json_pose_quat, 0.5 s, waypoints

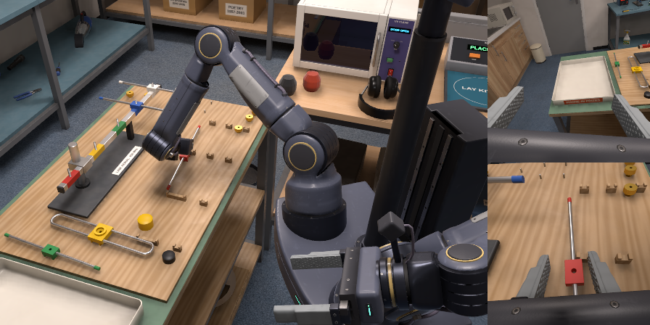R 314 -589 70, -38 -72 -59, -89 47 0, 47. L 295 255 422, 84 -44 -31, -52 -81 -27, 110. Base. Camera 484 637 972, -23 -75 -62, -96 28 1
{"right": {"position": [0.314, -0.589, 0.070], "rotation": [0.389, 0.460, -0.763, 0.235], "gripper": 0.047}, "left": {"position": [0.295, 0.255, 0.422], "rotation": [0.058, 0.751, -0.302, 0.585], "gripper": 0.110}, "base": [0.000, 0.000, 0.000]}

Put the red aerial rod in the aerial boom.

{"right": {"position": [0.307, -0.592, 0.046], "rotation": [0.391, 0.453, -0.767, 0.232]}}
